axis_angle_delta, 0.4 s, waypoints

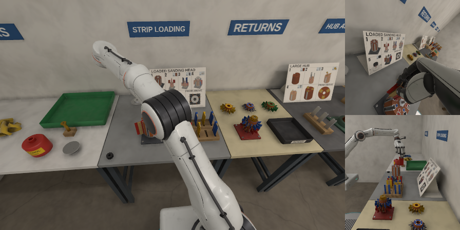R 697 253 274, 1 0 -100, 37 -93 0, 2, tips 22 54 176, 35 78 178, 10 78 177, -14 61 79, -31 59 72. Base. Camera 24 151 756, 72 -6 -69, -9 -100 0

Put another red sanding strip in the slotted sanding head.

position: 0.0 -0.1 -1.3; gripper: 0.0; thumb: 0.6 3.2 -1.4; index: -0.4 -1.7 -0.7; middle: -0.2 -1.5 -0.8; ring: 0.0 0.0 0.0; little: 0.1 0.0 0.0
base: 0.0 0.0 0.0
